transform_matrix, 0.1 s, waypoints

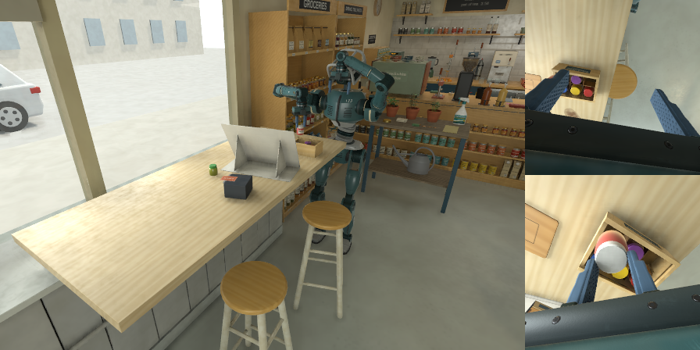R 450 -129 1187, 0 1 -100, -72 69 0, 40. L 285 44 1393, 0 0 -100, 0 100 0, 110. Base. Camera 2158 745 1739, -74 -51 -43, -56 83 -1
right matrix: -0.690 -0.723 0.001 0.450 -0.723 0.690 0.008 -0.129 -0.006 0.005 -1.000 1.187; gripper: 0.040
left matrix: -1.000 0.000 0.001 0.285 0.000 1.000 0.000 0.044 -0.001 0.000 -1.000 1.393; gripper: 0.110
base: 0.000 0.000 0.000

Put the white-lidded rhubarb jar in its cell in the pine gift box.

right matrix: -0.696 -0.718 -0.002 0.459 -0.718 0.696 0.007 -0.122 -0.003 0.006 -1.000 1.154; gripper: 0.030
left matrix: -1.000 0.000 0.001 0.285 0.000 1.000 0.000 0.045 -0.001 0.000 -1.000 1.393
base: 0.001 0.000 0.000
